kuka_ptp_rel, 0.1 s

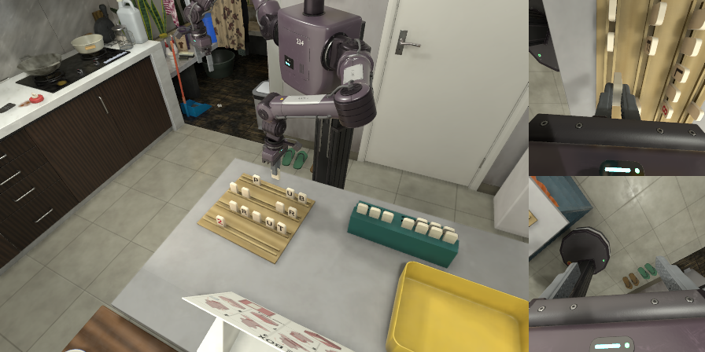R joints 7 132 1 125 -70 39 130, 354 -370 389, 0 0 -100, 0 -100 0, 110. L joints 95 49 -113 124 -72 -9 97, 364 179 154, 1 0 -100, 91 42 1, 11. Torso joints 838. Base. Camera 826 894 943, -36 -63 -69, -83 55 -6

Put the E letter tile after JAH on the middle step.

L: PTP_REL {A1 1.30, A2 7.30, A3 -0.59, A4 2.84, A5 -1.59, A6 -0.37, A7 -3.86}
L: GRIP(0.0)
